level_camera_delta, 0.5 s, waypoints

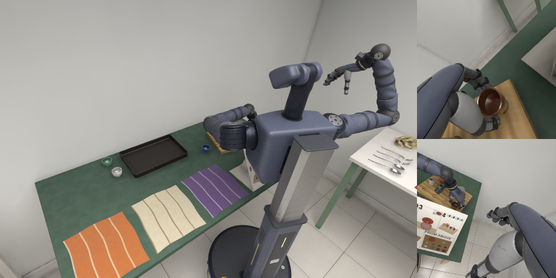R 659 438 1076, -11 99 -9, -47 3 88, 96, tips 15 -12 123, 21 106 124, 4 106 125, -13 107 122, -28 104 102. L 393 882 1292, 0 100 0, -88 0 -47, 44, tips 15 -15 124, 24 -75 125, 6 -73 125, -10 -42 56, -22 -41 51. Base. Camera 1760, 4 59 80, 100 -7 0

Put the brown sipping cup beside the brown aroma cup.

R501501499500501500500t500500500i500500500 L500508500500500500485t501488498i499505499m500506498r500500500l501501501 B500500500
